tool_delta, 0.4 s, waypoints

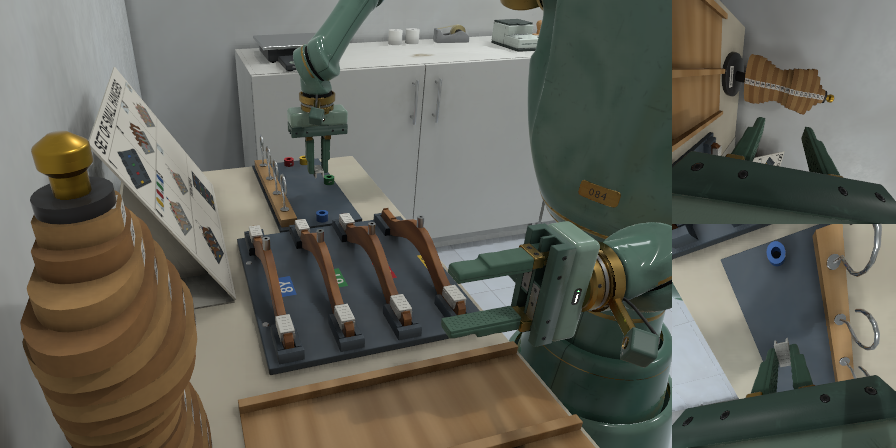R -36 423 1002, -1 100 0, -97 -1 -24, 17. L 116 298 392, -96 0 -27, 0 -100 0, 52. Base. Camera 487, 0 49 87, 100 0 0

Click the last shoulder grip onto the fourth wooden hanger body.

R628440482501501498492 L500500500 B500500500
